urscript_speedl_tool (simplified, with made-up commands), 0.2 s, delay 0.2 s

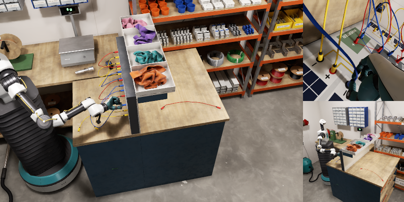R -245 1511 1363, 97 20 13, -18 26 95, 1, tips 18 32 106, 19 54 108, 6 43 74, -10 40 66, -21 39 60. Base. Camera 1691, -2 73 68, 100 3 0

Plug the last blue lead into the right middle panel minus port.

speedl(in_tool([-0.011, -0.007, 0.022, 0.00, 0.00, 0.00]), a=5)
rq_move(255)
set_thumb([-0.003, 0.009, -0.003])
set_index([0.002, -0.009, -0.002])
set_middle([0.000, 0.001, -0.009])
set_ring([0.000, 0.000, -0.009])
set_little([0.000, 0.000, -0.007])
set_base([0.000, 0.000, 0.00])
